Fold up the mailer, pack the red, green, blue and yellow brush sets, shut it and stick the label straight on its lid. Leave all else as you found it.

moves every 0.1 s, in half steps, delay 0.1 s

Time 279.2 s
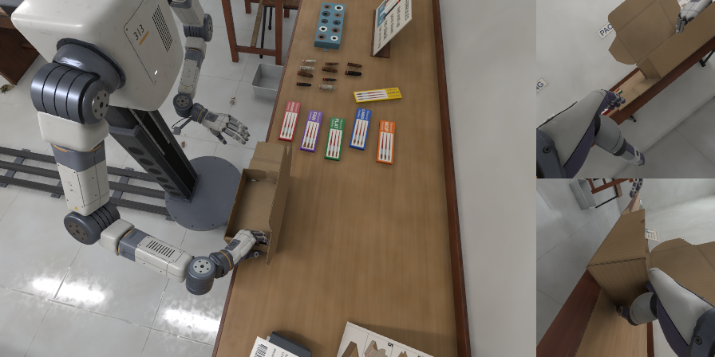C565 R487713289563578495524486596010t515534624i521559625m504559625r487561622l472563610e381669298 L460719391554581477426558533096t515512623i521394624m504394625r487393622l472396602e427672490

hold
Rl501498499
Rt500500501
Rt500501501m500501500l500501500
Rt501505499i500498499m500499499l501500500 L503514498500500500500
Rt501508498i500496499r500499500l500499500 L507546500498500497500
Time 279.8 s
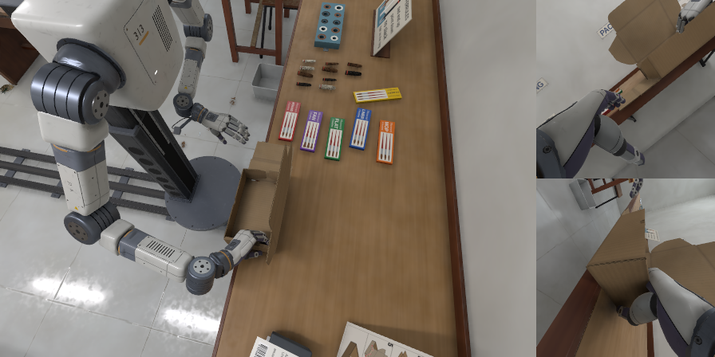C565 R487713289563578495524486596011t515533625i521559625m504559625r488561622l472563609e381669298 L460719391554581477426558533096t515512623i521394624m504394625r487393622l472396602e427672490

Rt501510497i500496499m500497499l500499500 L514574501498500492500
Rt501511496i500496499r500498499 L523584500497500490500
Rt502515495i500494499m501496499l500499500 L539576495498500492500
Rt502517494i499494498r500498499l500498500 L560554492498500497500
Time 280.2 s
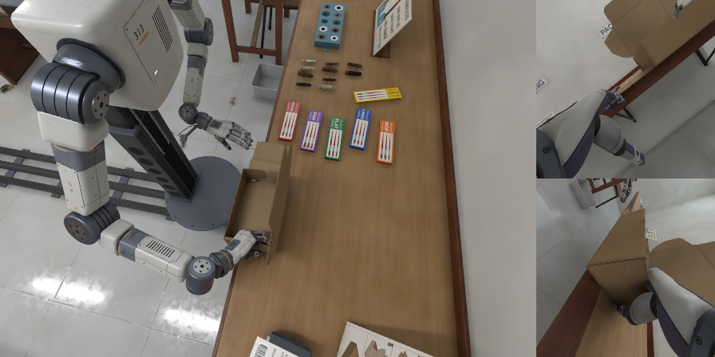C565 R487713289563578495524486596006t515536624i521556624m504558625r488560621l472563609e381669298 L463732392558578475429563531096t515512623i521394624m504394625r487393622l472396602e427674487

Ri499494498m500496498 L568518493e539502491
Rt502515495 L549464501502506503500
Rt502514495i500495498r500499500l500498499 L525424511503514505500
Rt501513496m500497499 L512410512504524507500
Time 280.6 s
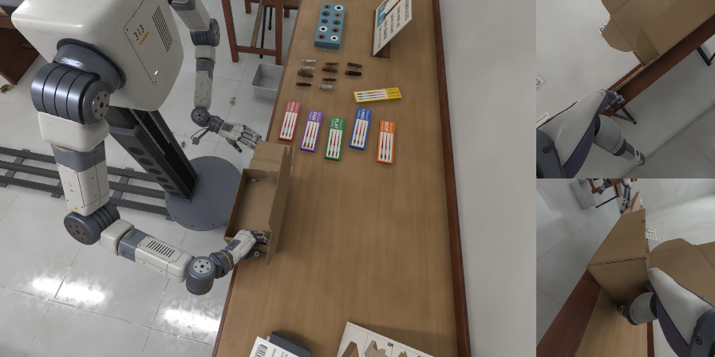C565 R487713289563578495524486596005t515536624i520555624m504558625r488560621l472562610e381669298 L473732391557578474430563533096t515512623i521394624m504394625r487393622l472396602e433674485

Ri500496499 L514416508504530507500m500501500
Rt501512496 L514422501505536509500
L518428494505538509500t500498501i500502501m500502500r500502500l500501501e558446554
Rt501510497i500497499m501498499 L520434486506538506500e563450540
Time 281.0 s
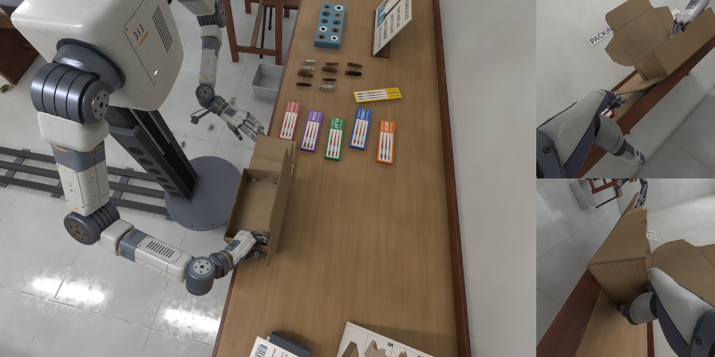C565 R487713289563578495524486596006t515536624i521555625m503558625r488560621l472561609e381669298 L475716393547581465435558549096t515512623i521394624m504396625r487393622l472396602e440665499

L525438479506536506500t500497501i500503501m500502500r500503500l500502501
Rt501509497i500498499 L526440473506536506500
L527442468507536508500t500498501i500502501r500503500l500502501
Rt501509497 L529448459508538505500t500493502i500503501m500501500
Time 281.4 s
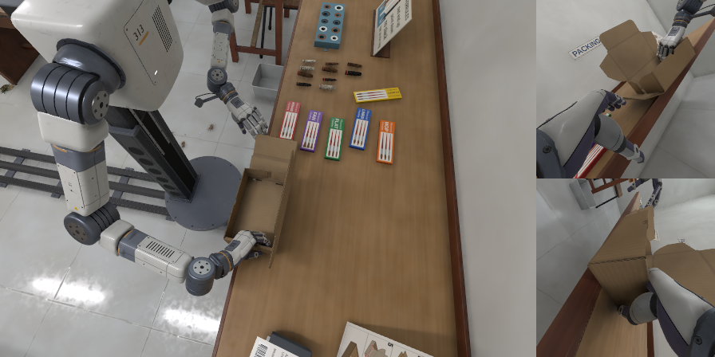C565 R487713289563578495524486596006t515535624i521555624m504557625r488560621l472561609e381669298 L478704389534584459447554566096t515509624i521399626m504398626r487397622l472398603e452656505

Rt501510497r500499500 L532452451508538505500t500488503i500506501m500503500r500503500l500502501
Rt501511497i500497499 L533456446508538505500t500482503i499509501m500505500
L530462452505532504500t500482502i500508501m500505500
L519478470504518502500t500489501
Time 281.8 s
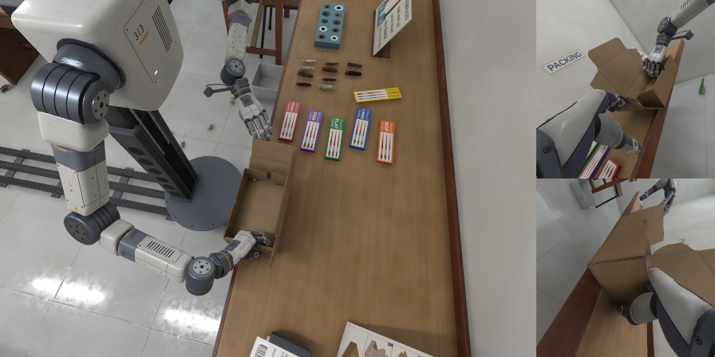C565 R487713289563578495525486596006t515535624i521555624m504557624r488559621l472561609e381669298 L483694380521587456464549579074t515494627i521408627m504403626r487400622l472400604e469648502

Lt500515497i500491498m500496500l501501501
Li500490498m501494500
Rt501510497 Li500491498m501494499l500500501
Li500494499m500499500
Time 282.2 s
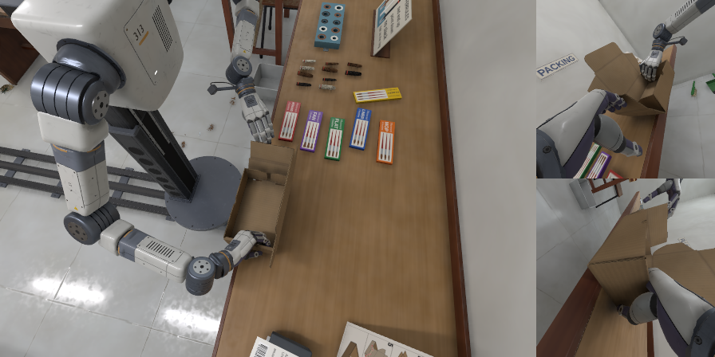C565 R487713289563578495525486596006t515535624i521555624m504557624r488559622l472561609e381669298 L484692378518588456468548582086t515503625i521403626m504400626r487400622l473401605e476645500

Rt501509497i500498499 Li500495499
L505502497m500501500
L506504494i501497499
Rt501510497
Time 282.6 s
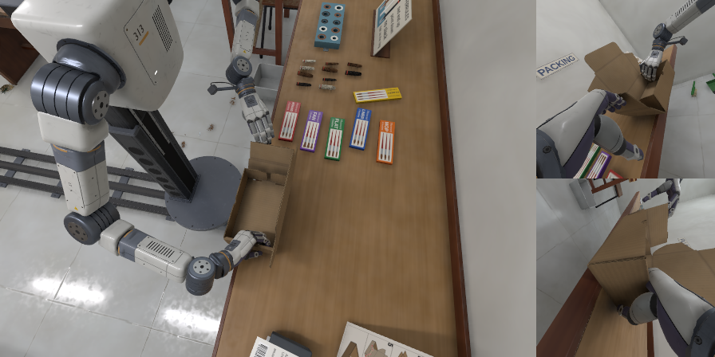C565 R487713289563578495524486596006t515535624i521555624m504557624r488559622l472561609e381669298 L484692378519588456467548582091t515506624i521400626m504400625r487400622l472402606e476645500

Rt501512496i499497499r500499500
Rm500498499 Li500499499
Ri500496499
Rt501512496r500498499
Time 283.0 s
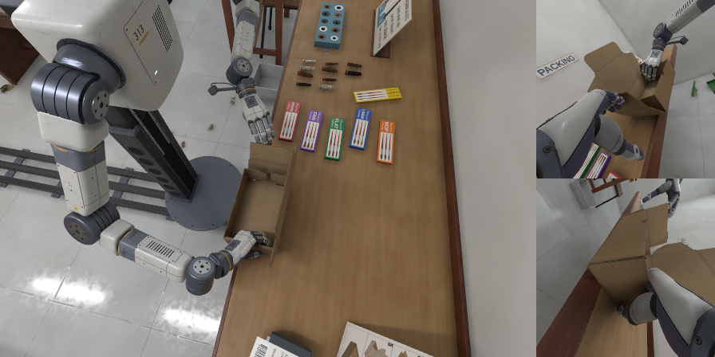C565 R487713289563578495525486596006t515535624i520555624m504557624r488559622l472561609e381669298 L485693378519588456467548581091t515506624i521400625m504400625r487400622l472402606e476645499

L509498488501504502500t500498500i500502500m500501500r500501500l500499500e520488491
L522492462504518502500t500499500e559470465
Ri499497499 L536484435504532502500t500499500i500502500r500502500l500501500e593446438
Rt501511497 L546482420505540501500t500494501i500504501m500502500e609428417
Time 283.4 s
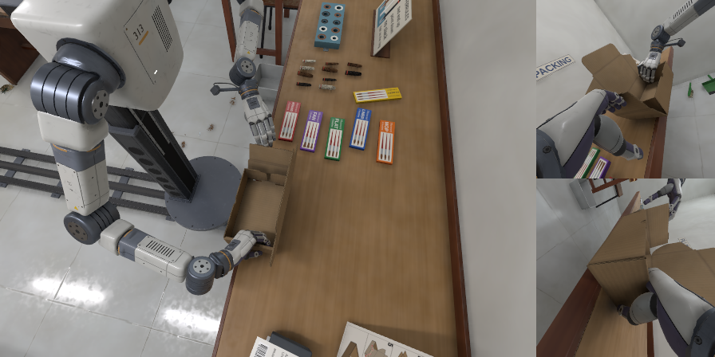C565 R487713289563578495525487596006t515535624i521555624m504557624r487559621l472561609e381669298 L486692374515588455473547584088t515504625i521403625m504401625r487401622l472401605e480643497

Rr500499500 L541484420505536497500t500489501i500506501m500504500r500503500l500502501e596428411
L523496424505522488500t500482501i500509501m500506500
Ri500498499m500498500 L506508427504508479500t501481500i500509500m500506500r500504500l500503501
Rt501510497 L506520431504502475500t501482499i500509500m500507500l500502501
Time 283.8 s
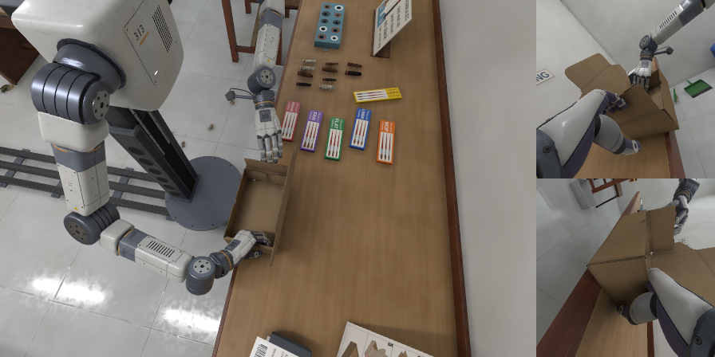C565 R487713289563578495525487596006t515535624i520555624m504557624r487559622l472561609e381669298 L492689359510589456492545589066t515490626i521413626m504406625r487404622l472404606e497631481

L516522437503500473500t500510499i500494499m500502500r500504500l500503502
Rt501509497m500499499 L526526445501498474500t499516499i500489499l500503502
L526526454500498477500t499513499i500489499m500501500r500504500l500504502
Ri500499500 L520524467500498481500i501493499
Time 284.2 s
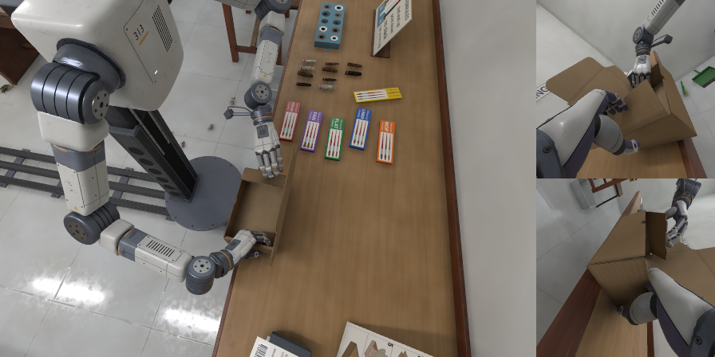C565 R487713289563578495525487596006t515535624i521555624m504557625r487559622l472561609e381669298 L495693348525586456500545589068t515494625i521412625m504410625r487408622l472408608e498638470

Rt501510497i500498500 L512520477501500486500i500499500m499500500r500505500l500504501
Rt501512496i500497499m500498499r500498499 L505518481500500488500t500491500i500507501m500502500
L505516481499500491500t501481499i500513500m500505499r500505500l500503500
Rt501511497 L506518483499498491500t502471496i500518499m500509499l500500499
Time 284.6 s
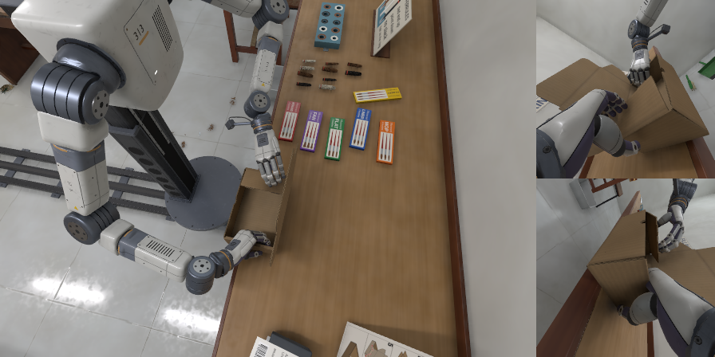C565 R487713289563578495525487596006t515535624i521555624m504557624r487559622l472561609e381669298 L497696344534583456505545589064t515490624i521412626m504412625r487413622l473415610e496643465

L508522482504502491500t500504500i500502500m500503500r500501500l499497499
L506534478517508493500t500510501
Rm500499500 L505542476526512496500t502513501i501493501
Rr500499500 L507532484t501508500i501496500
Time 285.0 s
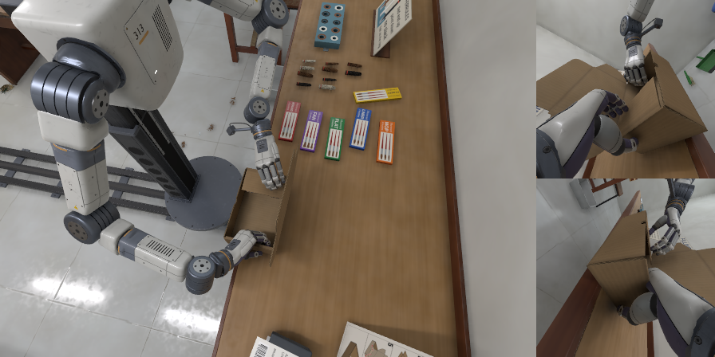C565 R487713289563578494525487596006t515534624i521555624m504557624r487558621l472561609e381669298 L498700341537584460509540591058t514489625i520417625m504416625r487415622l473417611e496644461

Rt501511497 L504514495509502499500t501504500
Rt501510497i500499500 L503504501503500501500t500499500r500505500l499499498
L503502498t500491500i500504500m500502500l499501498
Rt501509497 Lt500490500
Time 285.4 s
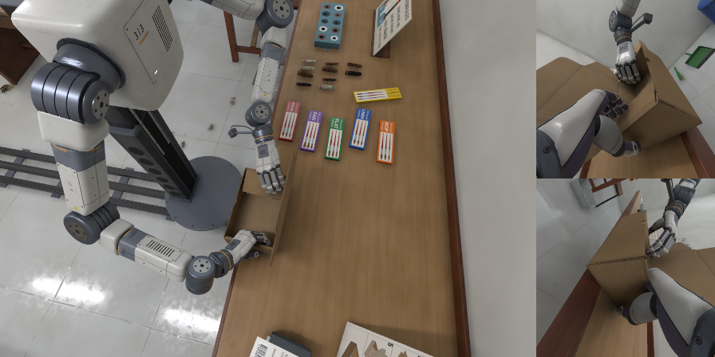C565 R487713289563578494525487596006t515534624i521555624m504557625r487558622l472561609e381669298 L498703341537586464511534593064t515494625i521413625m504416625r487418622l473417610e500640456

Ll500501499
Rt501508498m500499500 Lt501493500i500505500m500502500r500502500l500502500
Rt501509498
L504510495509502499500r500502500e516476479
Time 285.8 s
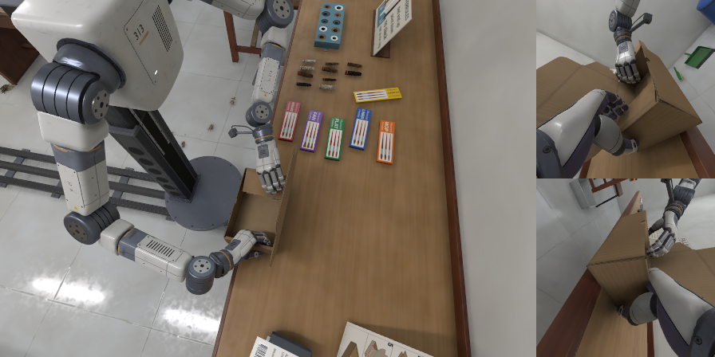C565 R487713289563578495525487596007t515534624i521555625m504557625r487558622l472561609e381669298 L498703341537586464511534593058t515489625i521416625m504419625r487421622l472419609e500640456

L506520494521504497500t501493499i500505500m500501500l500501500
Rt501508498 L508526493530506496500m500502500r500501500l500502500
Rt501507498i500500499 L509530495530506496500r500501500
Rt501506498i500501500m500500499l500501500 L508526498526504496500t501493500i500505500m500503500r500503500l500503500
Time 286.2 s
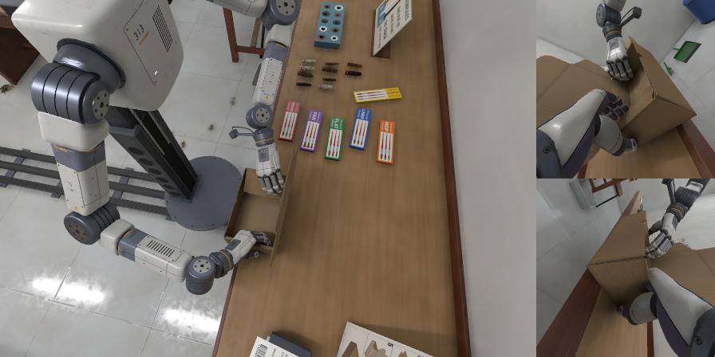C565 R487713289563578495525487596007t515534625i521555624m504557625r487558622l472561609e381669298 L499706341538589475515521597052t515486624i521419625m504420625r487422622l472421609e504632449

L506522499521502497500t501493500m500503500r500503500l500503500
Rt501507498i500499500 L504516500520502498500t500494500i500504500m500503500r500504500l500503500e505472462
Rt501511497i500497499m500498500 L504516500520502498500t500493500i500505500m500503500r500503500l500503500e503478470
Rt502514496i500496499 L505516501520502498500t501492499i500505499m500503499r500503500l500503500e502482471
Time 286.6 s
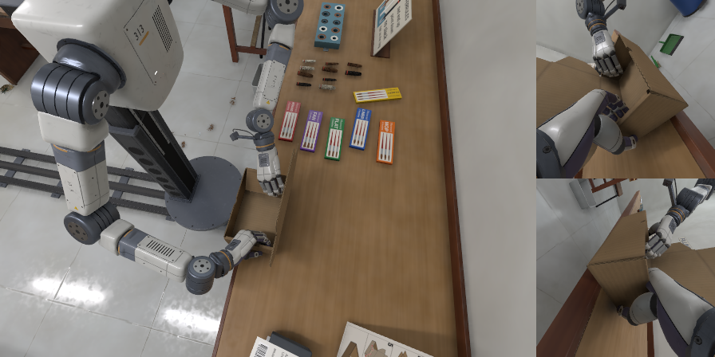C565 R488713289563578495525487596007t515534624i521555624m504557624r487558622l472562609e381669298 L500709342539591486517507598044t515482624i521423625m504424625r487426622l472424609e507624440

L505516501517502497500t501491499i500506500m500504500r500503500l500503500e502484471
Rt501512496 L504514500517502497500t501490498i500506499m500504499r500503500l500503500e500486472
Rt501511497i500498499m500499499 L504514500515502498500t501490499i500506500m500504500r500503500l500503500e499488475
Rt501509497i500499499 L504512500512502500500t501489498i500506499m500504500r500503500l500503500e497500488
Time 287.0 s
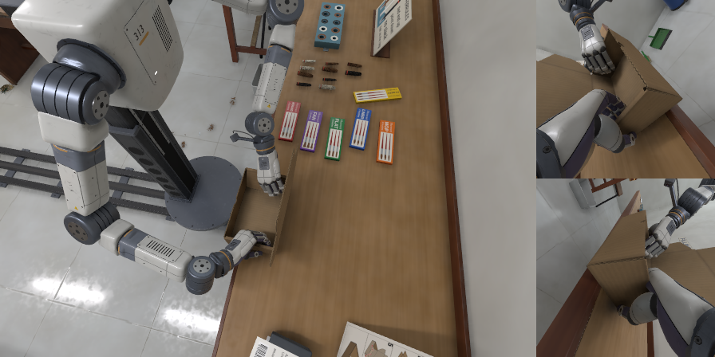C565 R488713289563578494525487596006t515535624i521555624m504557625r487558622l472562609e381669298 L500711343541591496518496598032t515476623i521429625m504429624r488430622l472428609e507621435

Rt501508498 L506512499t501489498i500506499m500504500r500503500l500503500e498510504
Rm500499500 Lt501488497i500506499m500504499r500503500l500503500e496518509
Rt501510497 L505510497t501487497i500506499m500504499r500503500l500503500
Rt501511497i500498500 L505510497498500501500t501486497i500507499e495522512
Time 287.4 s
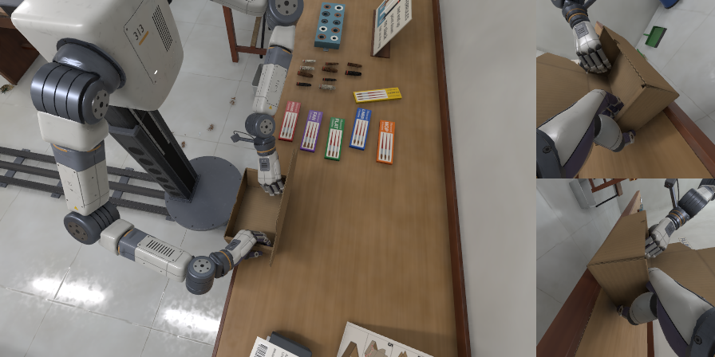C565 R488713289563578494525487596007t515534624i521555624m504557625r487558622l472562609e381669298 L501712344541591499519493598025t515472623i521432624m504433624r488434622l472432609e507622434

L506510499t501485496i500508498e496524516
L506512499t501483495i500509498m500503499r500501500l500501500e495524515
Rt501509497i500499499 L507514500500500500500t502482495m500504499r500501500l500501500e496516509
Rt501508498 L507514500492500502500t502481495i500510498m500505499
